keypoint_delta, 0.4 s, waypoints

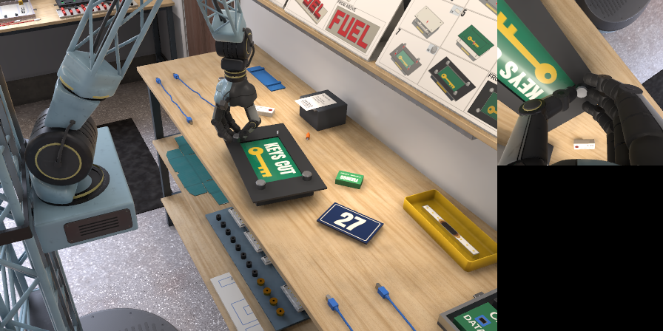R -46 788 1297, 0 100 0, -92 0 40, 17, tips 0 -17 174, 30 14 176, 0 23 178, -30 16 176. Camera 869, -1 57 82, 100 2 0

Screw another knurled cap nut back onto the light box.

R499502499472500493524500509t500498501i500503501m500494499r500503501
